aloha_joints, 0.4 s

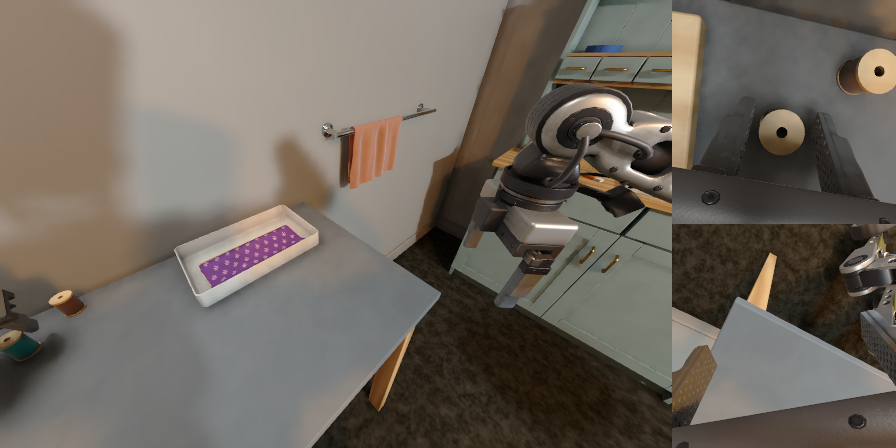R joints 83 70 -63 127 -80 107 -19, 330 -275 162, 0 0 -100, -97 23 0, 108. L joints 74 97 -85 113 -113 63 56, 387 508 50, 36 23 -91, 54 -84 0, 43. Torso joints 334. Base. Camera 126 -12 422, 79 -11 -60, -14 -99 0
[1.287, 1.690, -1.481, 1.964, -1.975, 1.106, 0.971, 0.39, 1.446, 1.224, -1.107, 2.215, -1.389, 1.874, -0.334, 0.98, 0.334, 0.000, 0.000, 0.000]

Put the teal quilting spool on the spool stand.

[1.267, 1.684, -1.499, 1.966, -2.010, 1.082, 1.007, 0.39, 1.446, 1.224, -1.107, 2.215, -1.389, 1.874, -0.334, 0.98, 0.334, 0.000, 0.000, 0.000]
